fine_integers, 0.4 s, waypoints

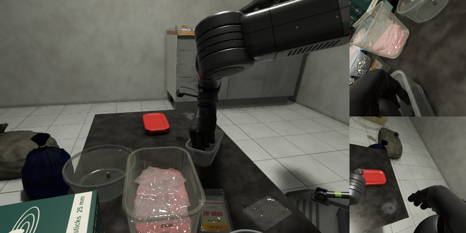R 465 -52 848, 0 0 -100, 100 0 0, 96, tips 15 -12 123, 21 106 124, 4 106 125, -13 107 122, -28 104 102. L 495 182 525, -17 -2 -99, 13 -99 0, 8, tips 15 -31 124, 15 -63 125, 6 -44 74, -10 -40 66, -21 -39 59. Camera 272 701 875, 49 -78 -39, -84 -54 2
46532,-5212,84838,-22201,-22218,38,9600,1493,-1202,12307,2112,10563,12425,394,10632,12533,-1256,10666,12163,-2816,10435,10224,49454,18245,52516,31136,1956,-2700,797,1466,-3061,12432,1520,-6345,12514,650,-4372,7407,-971,-3999,6598,-2102,-3897,5933

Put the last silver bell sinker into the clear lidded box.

46529,-5225,84841,-22207,-22217,27,9600,1492,-1200,12307,2113,10562,12425,393,10631,12533,-1256,10666,12164,-2816,10434,10224,49592,18399,58070,31137,1886,-2692,828,1466,-3060,12433,1499,-6375,12514,640,-4360,7334,-976,-3981,6591,-2160,-3905,5872
